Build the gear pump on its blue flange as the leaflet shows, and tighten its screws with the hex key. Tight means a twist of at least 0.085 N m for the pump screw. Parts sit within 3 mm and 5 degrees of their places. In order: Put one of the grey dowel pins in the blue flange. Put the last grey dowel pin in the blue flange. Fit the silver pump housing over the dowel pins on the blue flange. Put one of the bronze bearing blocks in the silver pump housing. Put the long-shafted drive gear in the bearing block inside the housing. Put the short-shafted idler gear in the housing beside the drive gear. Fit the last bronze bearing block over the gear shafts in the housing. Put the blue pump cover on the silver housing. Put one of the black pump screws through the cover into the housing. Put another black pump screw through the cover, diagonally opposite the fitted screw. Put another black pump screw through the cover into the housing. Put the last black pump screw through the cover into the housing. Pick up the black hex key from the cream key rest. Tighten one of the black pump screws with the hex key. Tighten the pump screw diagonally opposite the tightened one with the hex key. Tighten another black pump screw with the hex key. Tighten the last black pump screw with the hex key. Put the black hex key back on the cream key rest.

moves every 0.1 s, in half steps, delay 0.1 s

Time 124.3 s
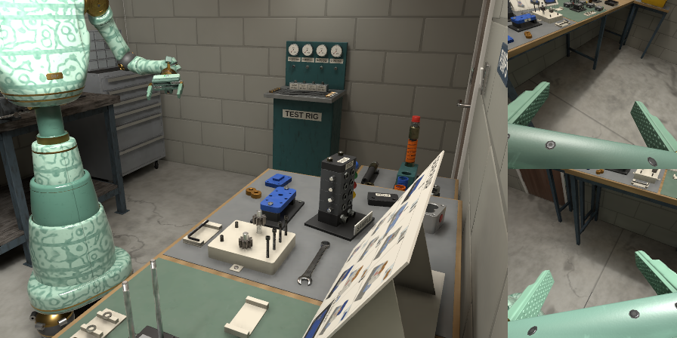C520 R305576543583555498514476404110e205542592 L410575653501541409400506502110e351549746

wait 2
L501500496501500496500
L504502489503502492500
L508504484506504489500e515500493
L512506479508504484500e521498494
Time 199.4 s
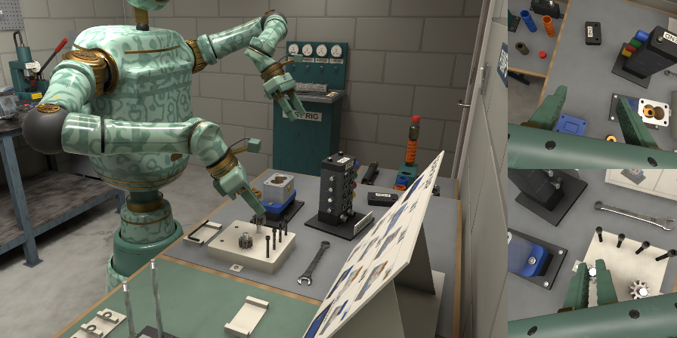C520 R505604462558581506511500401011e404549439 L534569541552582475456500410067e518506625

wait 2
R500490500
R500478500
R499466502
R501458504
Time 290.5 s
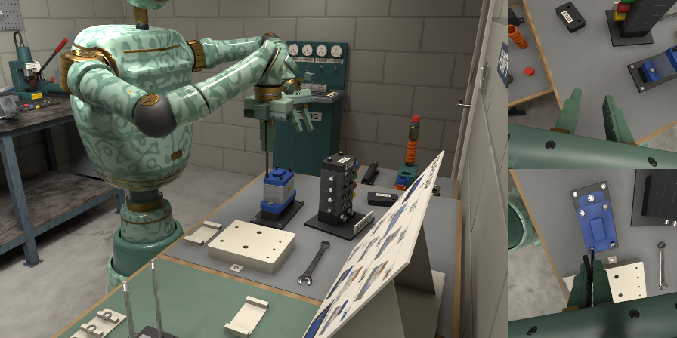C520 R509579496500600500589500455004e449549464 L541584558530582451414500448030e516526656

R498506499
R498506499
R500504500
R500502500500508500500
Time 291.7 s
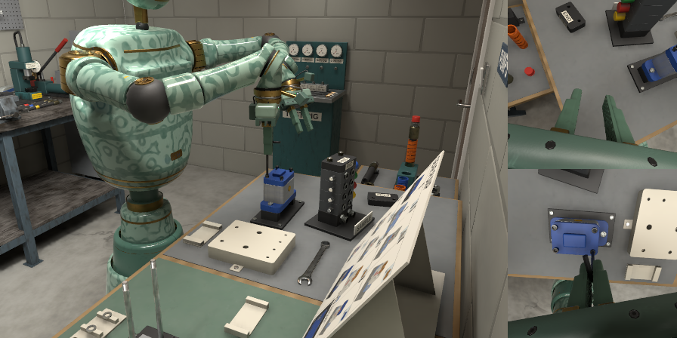C520 R509580495501600500474501404004e447540460 L541584558530582451414500448030e516526656

R498502499500618500500
R498502499500620500500
R498502499500618500500
R498502499500616500500
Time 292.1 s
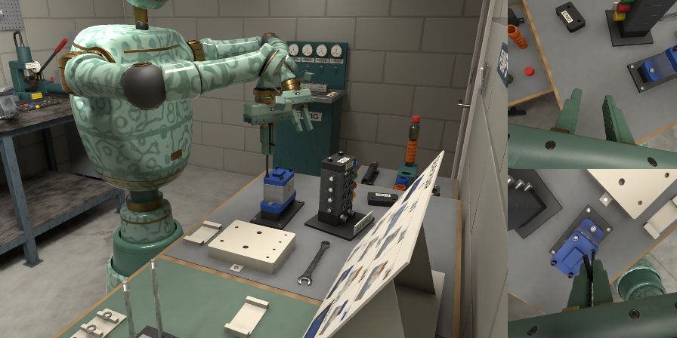C520 R509580495501600500408501461004e446532459 L541584558530582451414500448030e516526656

R498502499500618500500
R497502501502618501500
R497502501502620501500
R497502501500618500500
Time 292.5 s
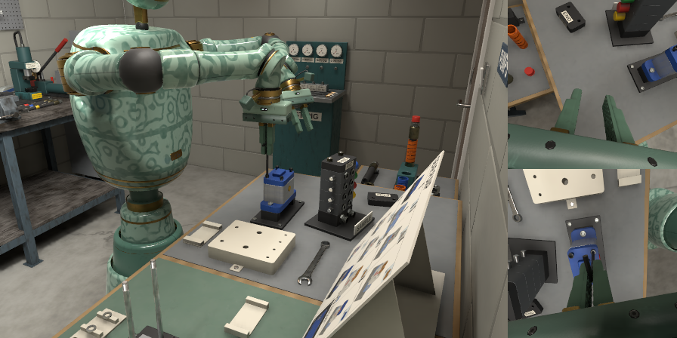C520 R508580495501600500418500557004e445522459 L541584558530582451414500448030e516526656

R499502502500616500500
R499502502500616500500
R501502503500618500500
R501502503500618500500
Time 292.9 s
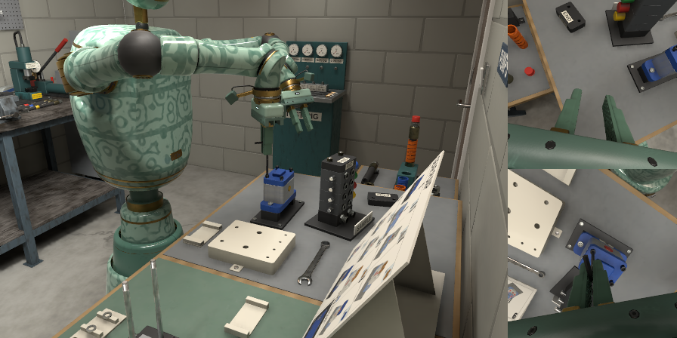C520 R508580495500600500493500600004e445515461 L541584558530582451414500448030e516526656

R501502503500616500500
R501502503501616498500
R502502501501618498500e503458522
R502500501500608500500e502466520
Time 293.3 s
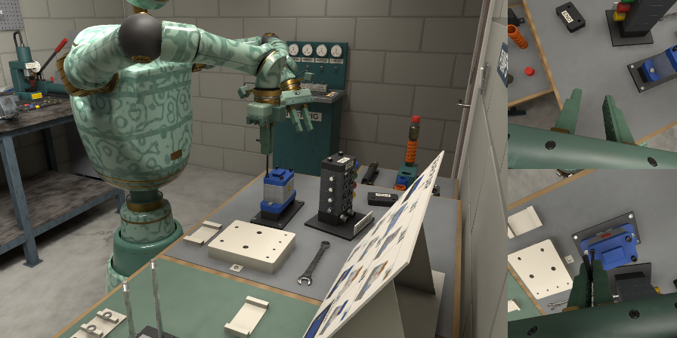C520 R508580496500600500565500576004e446509463 L541584558530582451414500448030e516526656

R502496501498562499500e504492508
R500492500498510499500
R500488500501480498500
R498486499501462498500
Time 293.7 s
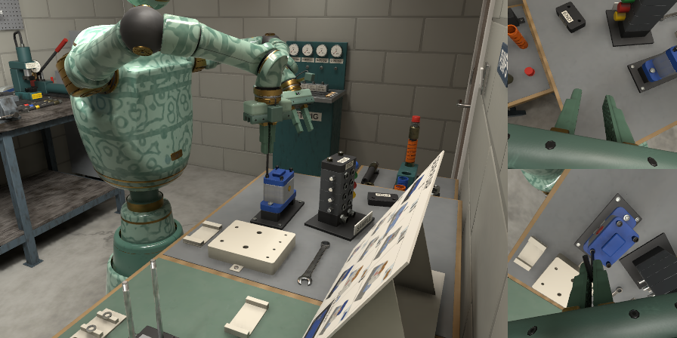C520 R509579496500600500585500552004e446506465 L541584558530582451414500448030e516526656

R498492499500432500500
R499496497500402500500
R499500497498390499500
R497500497498388499500
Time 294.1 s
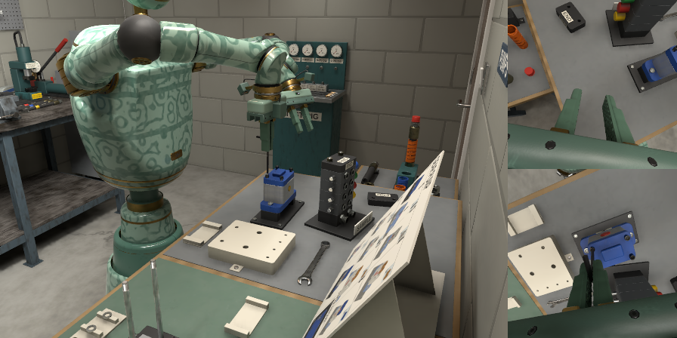C520 R509578495500600500546500589004e445510463 L541584558530582451414500448030e516526656

R497498497499388502500
R499498497499388502500
R501500498498388499500
R499500497498386499500
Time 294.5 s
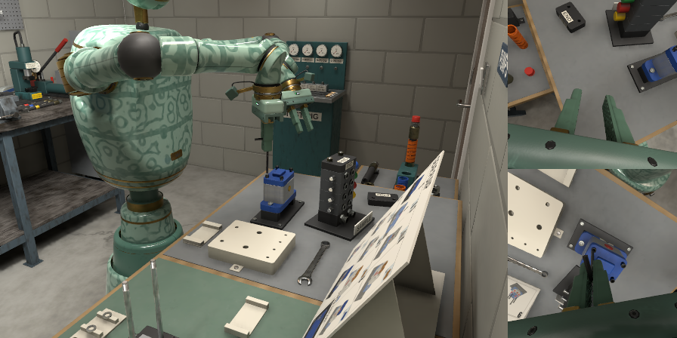C520 R508578494500600500463500593004e445518460 L541584558530582451414500448030e516526656

R499500497500388500500
R501500498500388500500
R501500498500386500500
R501500498500386500500
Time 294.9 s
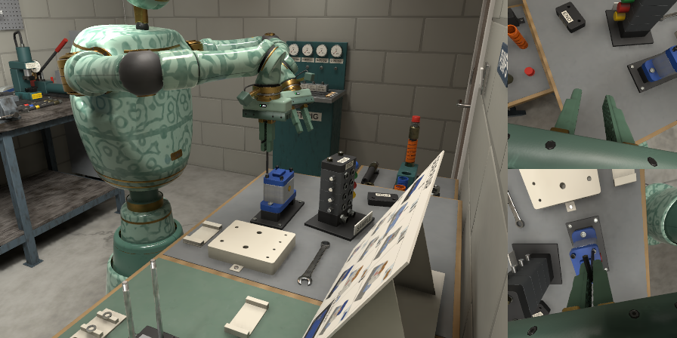C520 R509578494500600500405501533004e445525459 L541584558530582451414500448030e516526656

R501498498498388499500
R500498500498388499500
R500500500500386500500
R500500500500386500500
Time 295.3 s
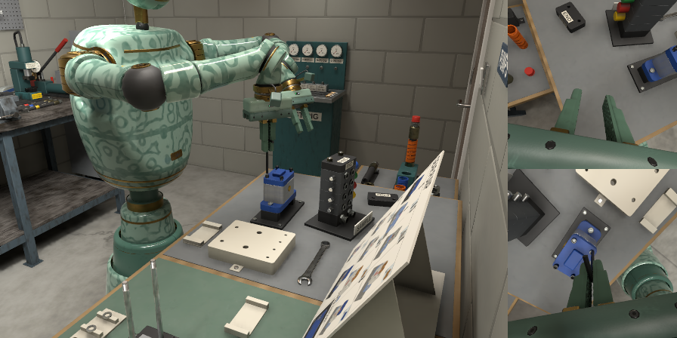C520 R509578493500600500420500441004e446534459 L541584558530582451414500448030e516526656

R499498502500388500500
R499498502500388500500
R499500502500388500500
R499500502498388499500
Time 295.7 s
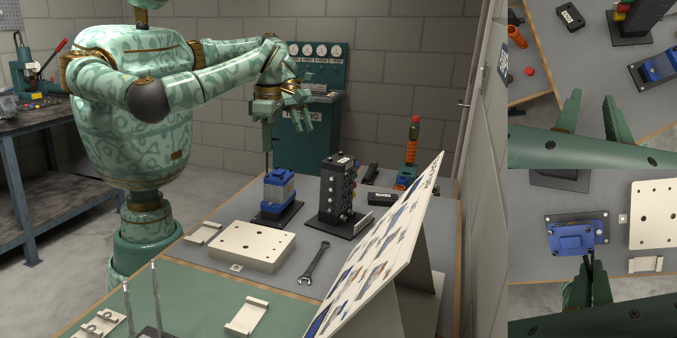C520 R509578494500600500481500402004e447539460 L541584558530582451414500448030e516526656

R497500501500386500500
R497498501500386500500e502520507
R497498501500388500500e499508502
R497500501500396500500
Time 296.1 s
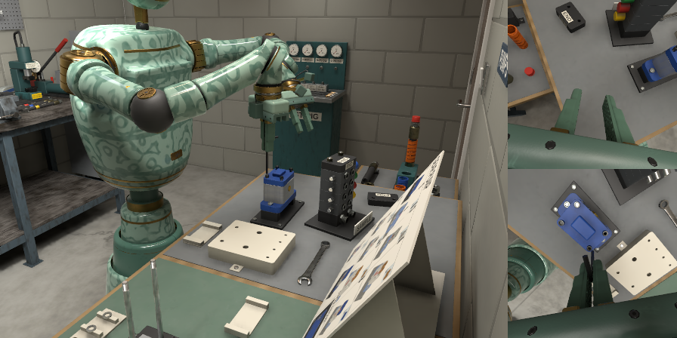C520 R509578494500600500562500421004e448545462 L541584558530582451414500448030e516526656

R498500499500436500500
R498498499500478500500
R499498502
hold
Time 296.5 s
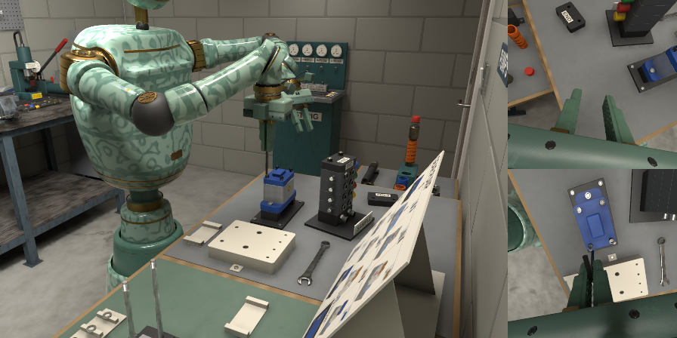C520 R509578494500600500587500451004e448547463 L541584558530582451414500448030e516526656

R499500502500500500500
R499502508500496500500
R500504513500492500500
R501506511
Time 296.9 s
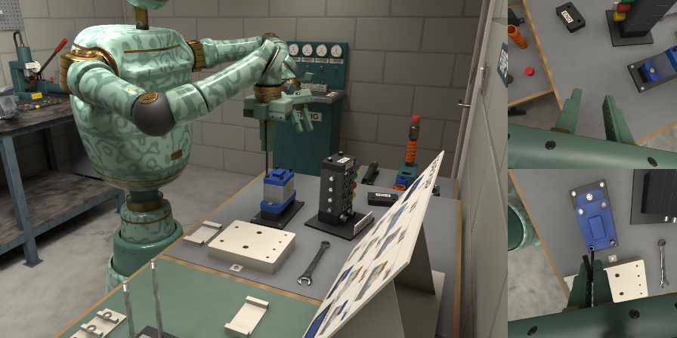C520 R509578495500600500588500453004e448547463 L541584558530582451414500448030e516526656

R501506504
R500504500
R498504499
R498504499
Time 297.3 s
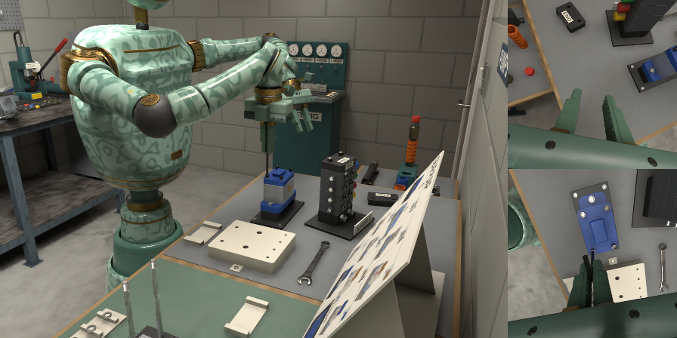C520 R509579496500600500589500454004e449549464 L541584558530582451414500448030e516526656

R497506501500506500500
R500502500500548500500
R500500500500594500500
R501500498500614500500
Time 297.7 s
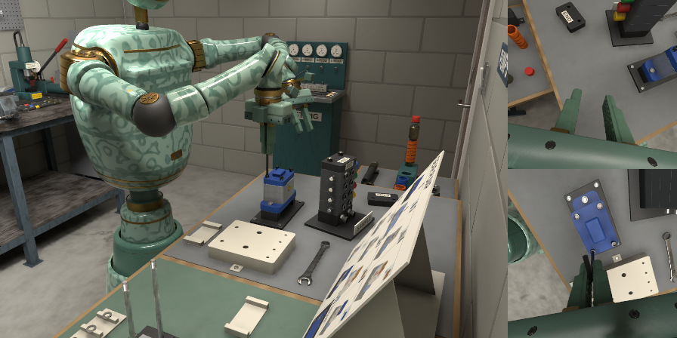C520 R509580496500600500575500434004e449548463 L541584558530582451414500448030e516526656

R501500498500618500500
R499500497500618500500e497470490
R499500497500618500500
R498500499499616502500
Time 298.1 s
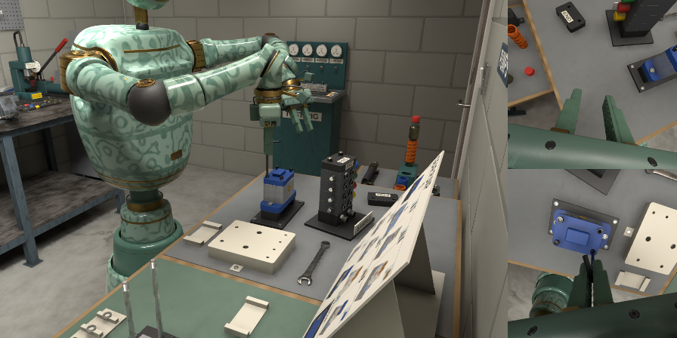C520 R509580495501600500495500400004e447541461 L541584558530582451414500448030e516526656

R498500499501618503500
R496500499502618501500
R496500499500618500500
R496500501499618502500
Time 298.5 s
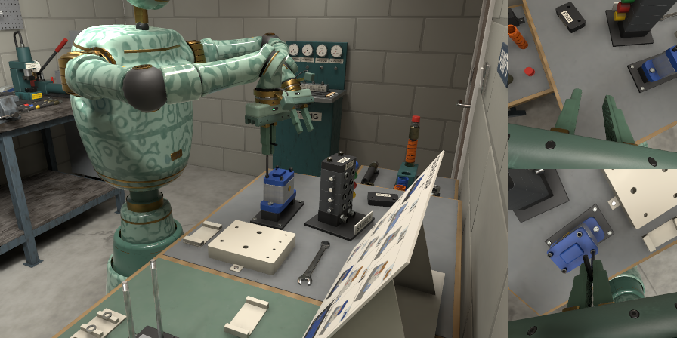C520 R509580495501600500419501441004e446533459 L541584558530582451414500448030e516526656

R497500501501618503500
R497500501502616501500
R497500501502616501500
R497500501502616501500
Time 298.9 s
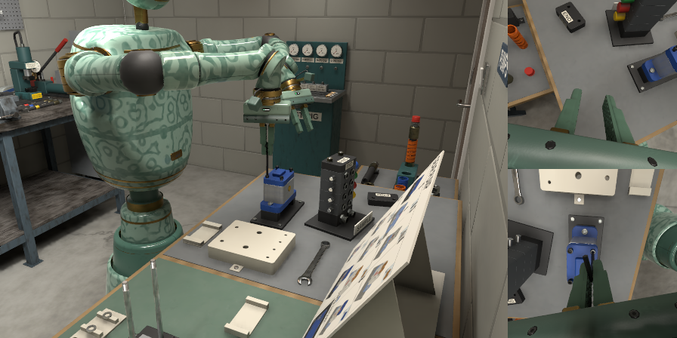C520 R509580495501600500403501525004e446525459 L541584558530582451414500448030e516526656

R497500503500620500500
R497500503500620500500
R499500504502618501500
R499500502502618501500
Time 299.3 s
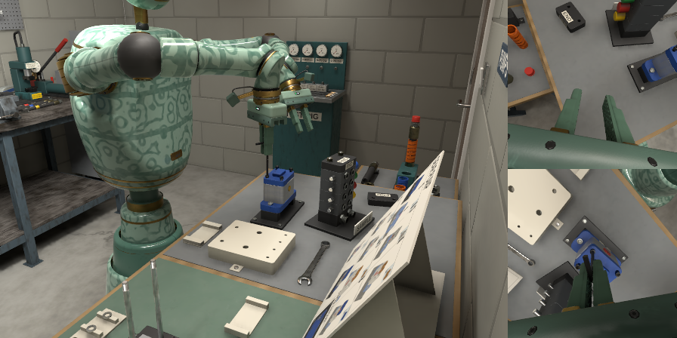C520 R508580495501600500470500595004e445516460 L541584558530582451414500448030e516526656

R499500502502618501500
R501500503500618500500
R501500503500618500500
R501500503500618500500
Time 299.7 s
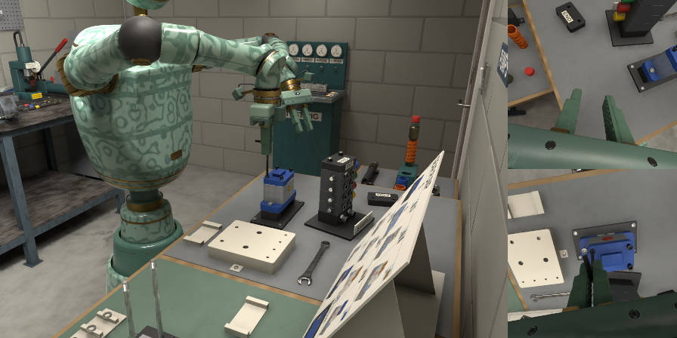C520 R508580495500600500546500589004e445510463 L541584558530582451414500448030e516526656

R501498503500608500500e503476516
R499494502500562500500
R500490500501512498500
R498488499501480498500
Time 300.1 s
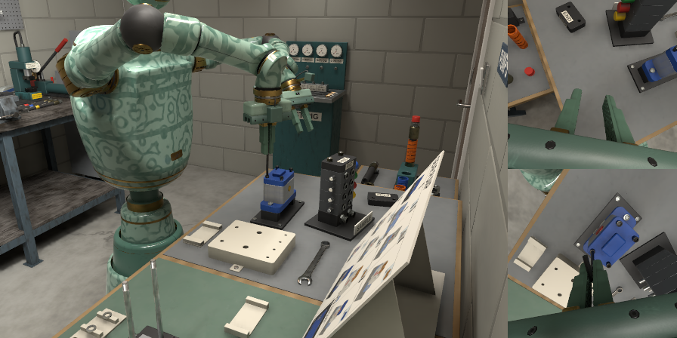C520 R509580496500600499588500547004e446505466 L541584558530582451414500448030e516526656

R498488499500462500500
R498492499500432500500
R499496497500404500500
R497500497500390500500
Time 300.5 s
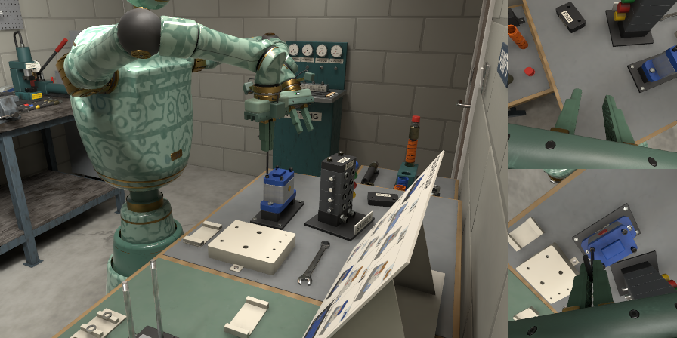C520 R508578496501600500563500578004e445507464 L541584558530582451414500448030e516526656

R497500497500388500500
R499498497498388499500
R501498498498390499500
R499500497500386500500
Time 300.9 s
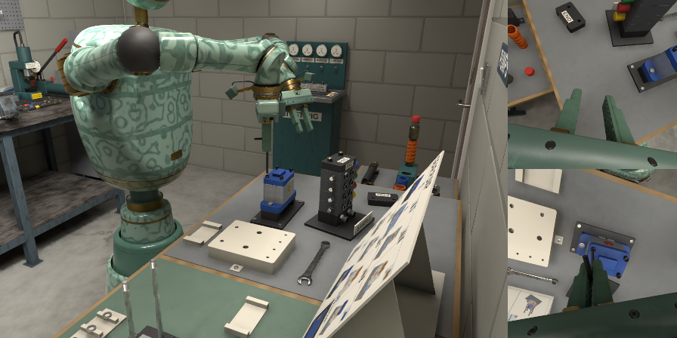C520 R508578495501600500483500599004e445515460 L541584558530582451414500448030e516526656

R499500496500388500500
R501500498498388499500
R501498498498386499500
R501498498500388500500
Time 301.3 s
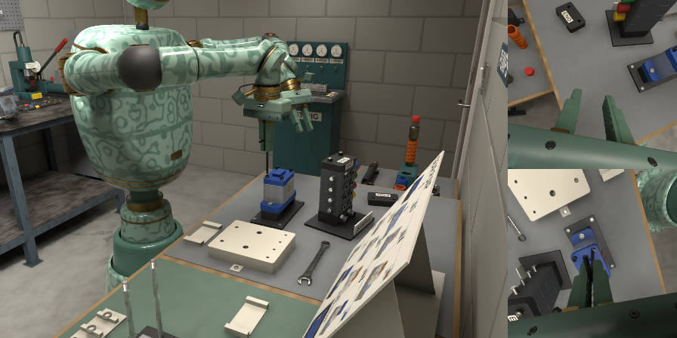C520 R508578494500600500409500542004e445525458 L541584558530582451414500448030e516526656

R501498498500388500500
R500500500498386499500
R500500500498386499500
R500500500500388500500
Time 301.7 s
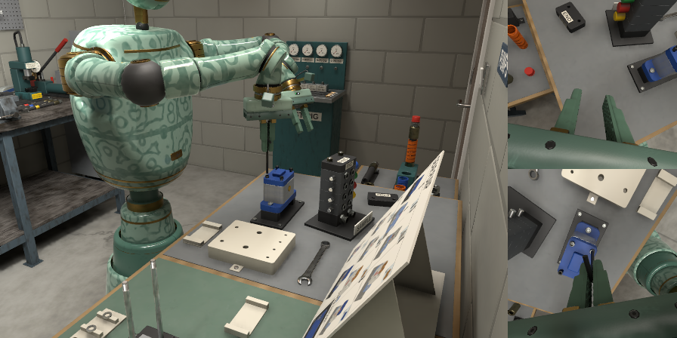C520 R509578494500600500405500469004e446530459 L541584558530582451414500448030e516526656

R500498500500388500500
R499498502500386500500
R499500502500388500500
R499500502501388498500
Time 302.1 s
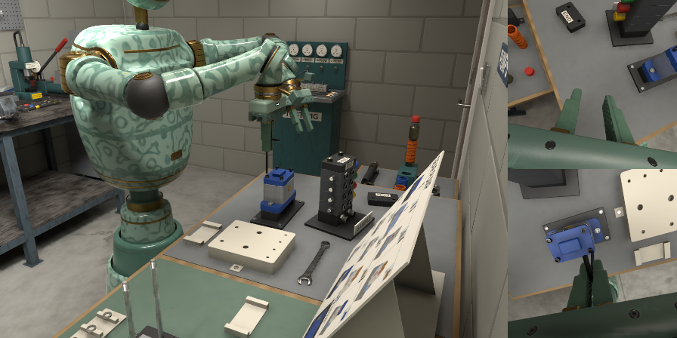C520 R509578494500600500461500408004e447537460 L541584558530582451414500448030e516526656

R499500502501386498500
R498498499498388499500
R497498501498388499500
R497500501500388500500e501512504
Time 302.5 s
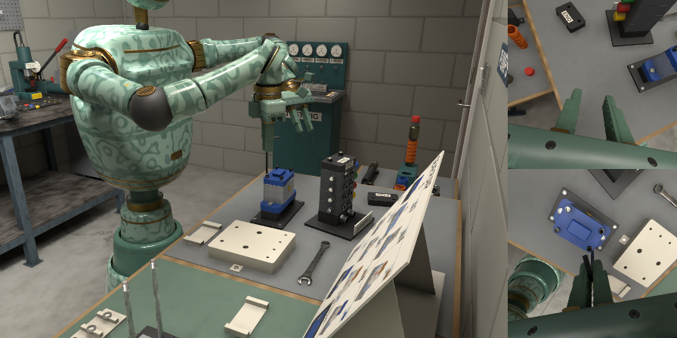C520 R509578494500600500543500410004e448544461 L541584558530582451414500448030e516526656

R497500501500394500500
R498498499500434500500
hold
hold
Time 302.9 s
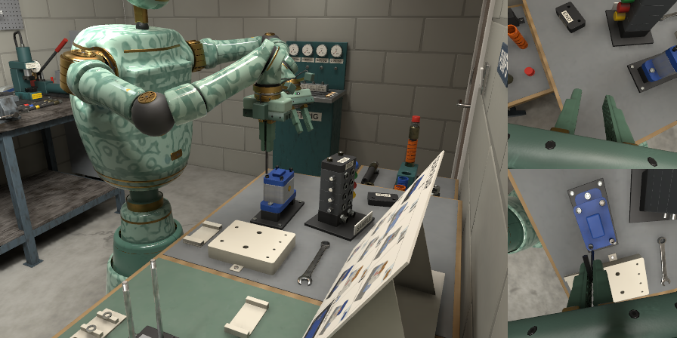C520 R509578494500600500587500451004e448547463 L541584558530582451414500448030e516526656

hold
R499502508500496500500
R502508513500494500500
R501508509498496499500
R499506502
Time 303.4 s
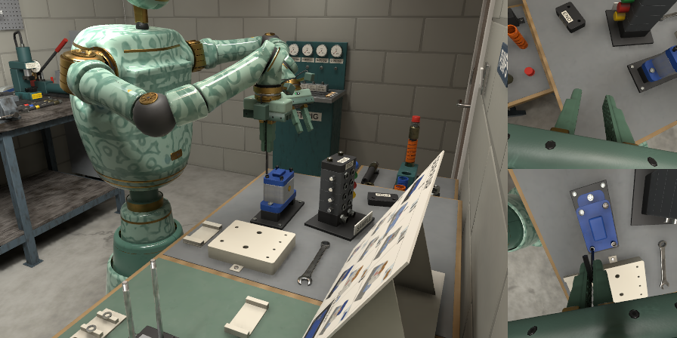C520 R509579495500600500589500453004e449548464 L541584558530582451414500448030e516526656

R498506499
R498506499
R500504500
R500504500500508500500
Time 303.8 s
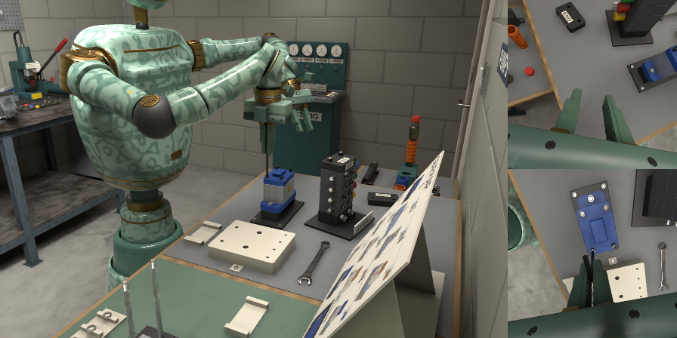C520 R509580496500600500589499454004e449549464 L541584558530582451414500448030e516526656

R500502500500546500500
R500502500500588500500
R501502498500606500500
R501502498500608500500
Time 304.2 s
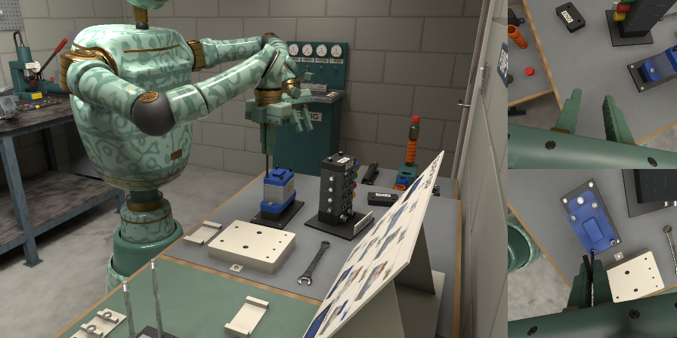C520 R509580496500600500568500427004e448546463 L541584558530582451414500448030e516526656

R499502497500610500500
R499502497500610500500
R499502497500610500500
R499502497499608502500
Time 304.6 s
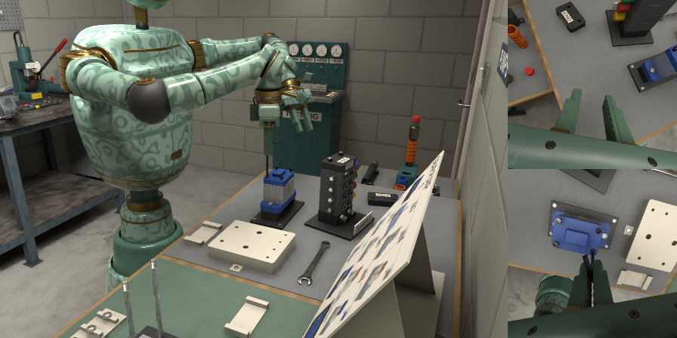C520 R509580495501600500491500400004e447539460 L541584558530582451414500448030e516526656

R498502499499610502500
R496500499500610500500
R496500499500610500500
R498500499502610501500
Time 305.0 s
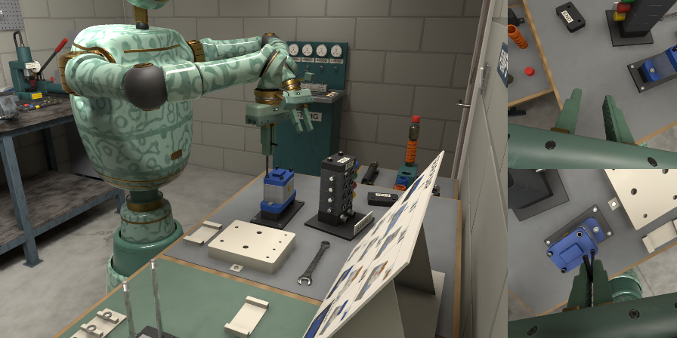C520 R509581495501600500421500439004e446532459 L541584558530582451414500448030e516526656

R497500501502610501500
R497500501500610500500
R497500501500608500500
R497500501502610501500
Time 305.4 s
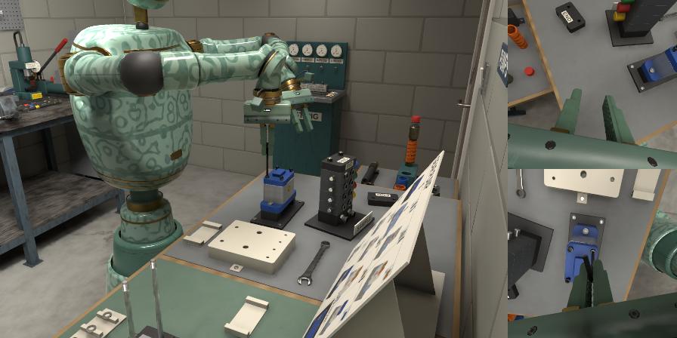C520 R509581495501600500401501517004e446525459 L541584558530582451414500448030e516526656

R497500501502610501500
R499500502500602500500
R499500502500564500500
R499500502500522500500
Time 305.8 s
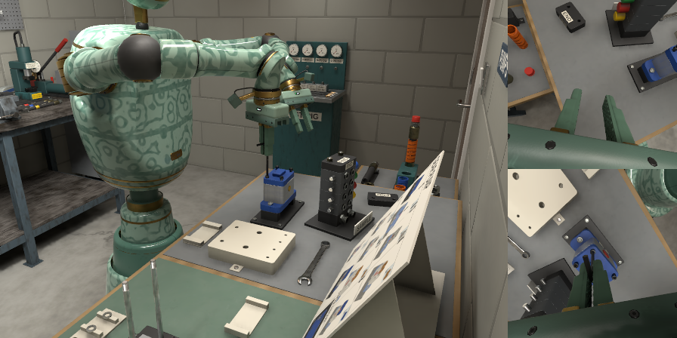C520 R508581495501600500445500584004e445518460 L541584558530582451414500448030e516526656

hold
hold
R499500502500528500500
R499500502500556500500
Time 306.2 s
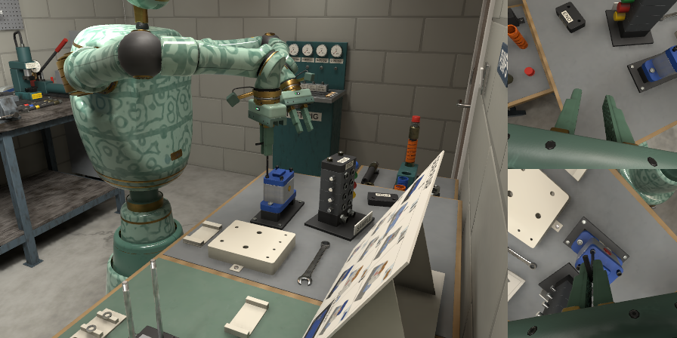C520 R508581495500600500454500589004e445517460 L541584558530582451414500448030e516526656

R499500502501566498500
R499500502501566498500
R499500502502566501500
R502500501502566501500
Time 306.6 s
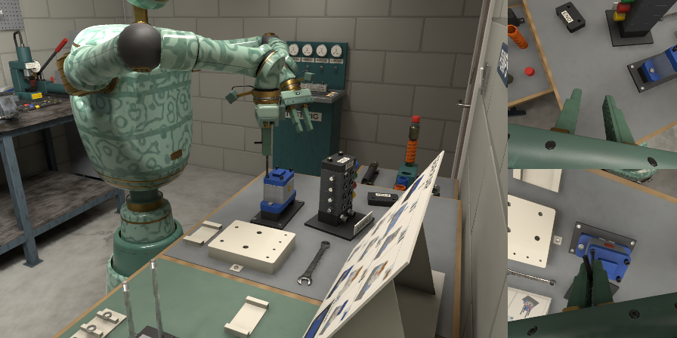C520 R508581495501600500505500600004e445512462 L541584558530582451414500448030e516526656

R501500503500572500500
R499500502499574497500
R500500500501560498500
R500500500500546500500
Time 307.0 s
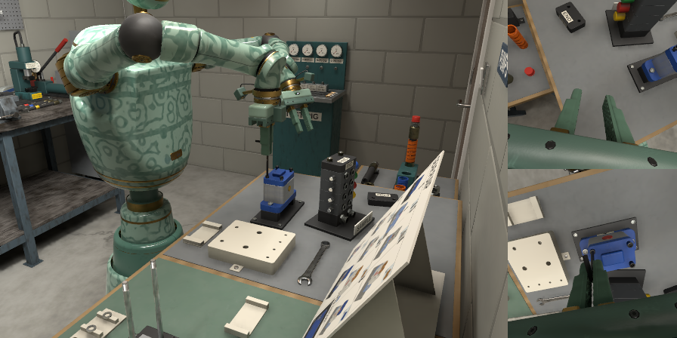C520 R508581496501600499549500587004e446508464 L541584558530582451414500448030e516526656

R500500500500526500500
hold
hold
R500496500500496500500
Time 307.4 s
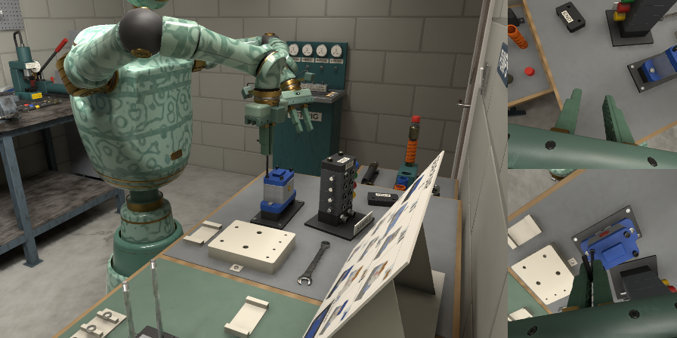C520 R508581496500600500567500575004e446507465 L541584558530582451414500448030e516526656

R500492500500488500500
R500484500500476500500
R500482500499462497500
R503488503498430499500
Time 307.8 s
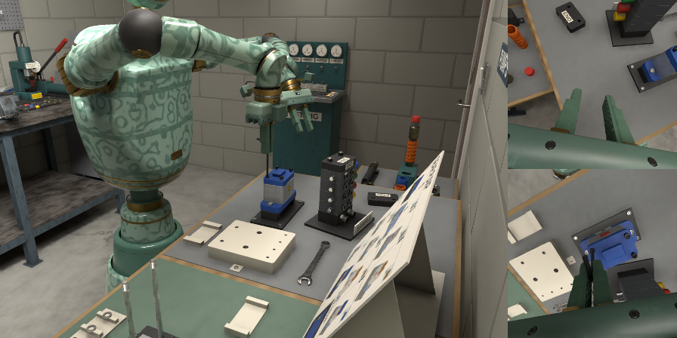C520 R509579495500600500556500583004e445507464 L541584558530582451414500448030e516526656

R510496508500400500500
R514498509500386500500
R515498507500384500500
R515498507498386499500e515530505
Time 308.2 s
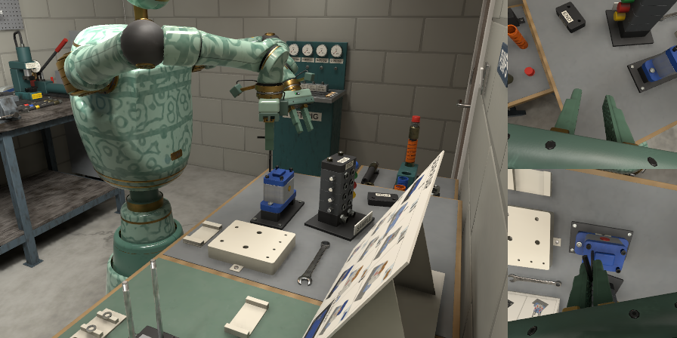C520 R510578497501600500495500600004e447513463 L541584558530582451414500448030e516526656

R514500509498384499500
R516500510500382500500
R516498510500382500500
R514498509498384499500
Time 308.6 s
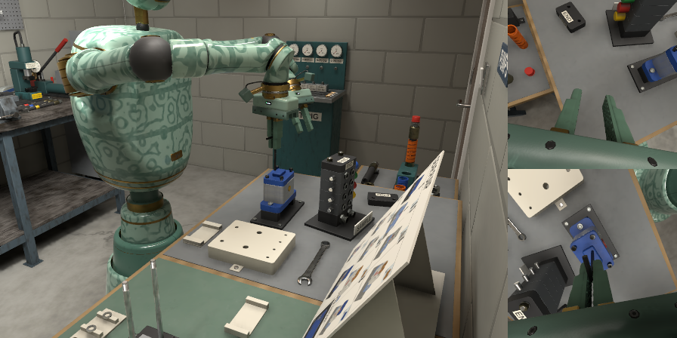C520 R514577498500600501421500561004e450521464 L541584558530582451414500448030e516526656

R516498510498384499500
R517500512500382500500
R515500511501384498500
R515498511501384498500
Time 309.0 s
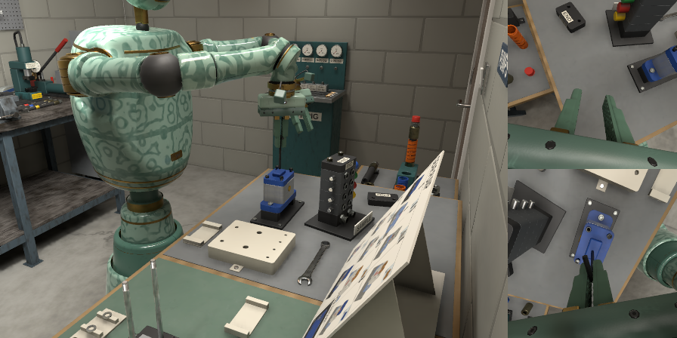C520 R518577500500600500403500477004e454528467 L541584558530582451414500448030e516526656

R513498511498384499500
R514500513498384499500
R515500511500382500500
R513498511500384500500
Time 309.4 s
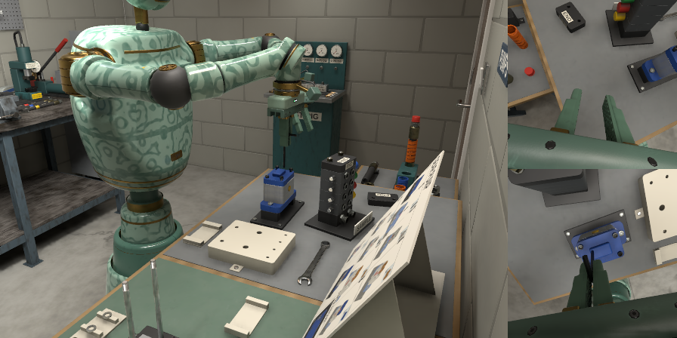C520 R522577503500600500466500406004e458537473 L541584558530582451414500448030e516527656

R513498513501392498500
R508498509501432498500
R501500503500476500500
hold
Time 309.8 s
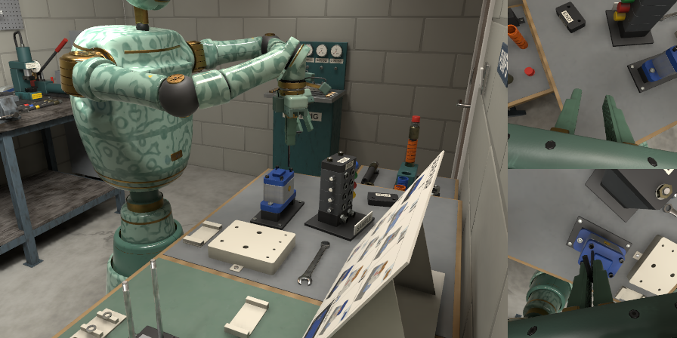C520 R524577505500600500527500404004e460541477 L541584558530582451414500448030e516527656

hold
R505500504500462500500
R510504508500430500500
R507508504498450499500
